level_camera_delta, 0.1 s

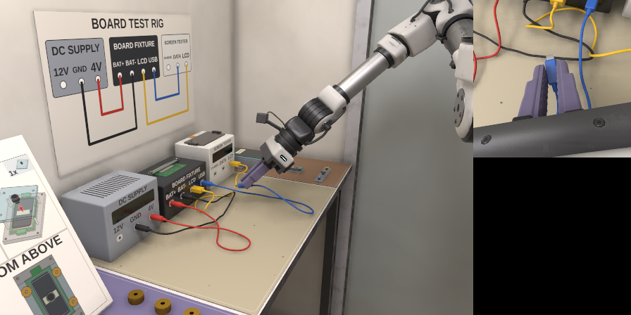R 24 361 900, -71 70 -6, -7 1 100, 12. Base. Camera 430, 0 32 95, 100 0 0

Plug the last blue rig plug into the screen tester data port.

R500500548500519501489 B500500500
